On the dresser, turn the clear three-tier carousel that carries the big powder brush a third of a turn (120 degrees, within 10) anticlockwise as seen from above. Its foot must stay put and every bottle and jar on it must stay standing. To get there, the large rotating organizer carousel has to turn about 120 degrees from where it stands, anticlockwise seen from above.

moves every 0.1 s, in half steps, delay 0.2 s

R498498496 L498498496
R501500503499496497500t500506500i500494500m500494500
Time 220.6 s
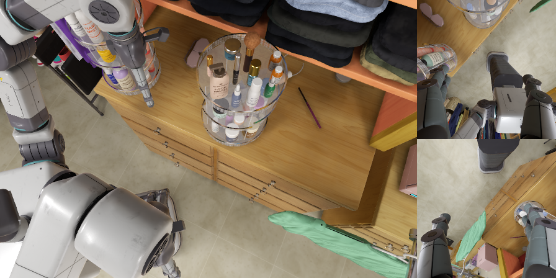C571 R478635249500600500475500597126t500425646i512574647m488574647e420623188 L458644339500600500525500403126t500575645i512426647m488426647e376630353

R507506511497490493500t500512500i500489500m500489500
R520516528493480489500i500489500m500489500e527510514
R532524547488468481500t500510499i500490499m500490499e544516517
R540530559487460476500t500507500i500489500m500489500e552520519
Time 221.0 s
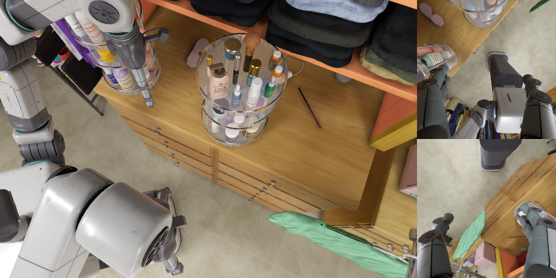C571 R479636251503600498470502595115t500433646i512566647m488566647e420623189 L457644339500600500525500403126t500575645i512426647m488426647e376630353

R542534562488456474500t500506500i500489500m500489500e543520521
R541534560489456472500t500505500i500488500m500488500
R536532556489456472500t500506500i500489500m500489500
R533530554489456472500t500507500i500489500m500489500
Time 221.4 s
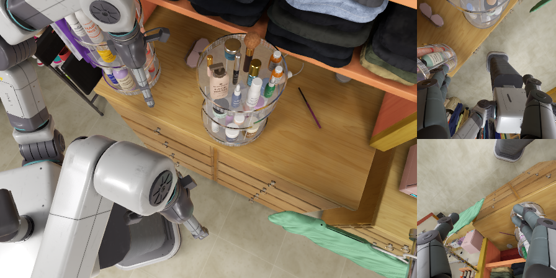C571 R490644265523597492443520580091t500443646i512552647m488552647e431627194 L458644339500600500525500403126t500575645i512426647m488426647e376630353

R533530554490456473500t500508500i500488500m500488500
R534530553490458473500t500509500i500488500m500488500e509506512
R532532552490458473500t500509500i500495500m500495500e507504509
R529532552490456473500t500509500i500495500m500495500e510506503
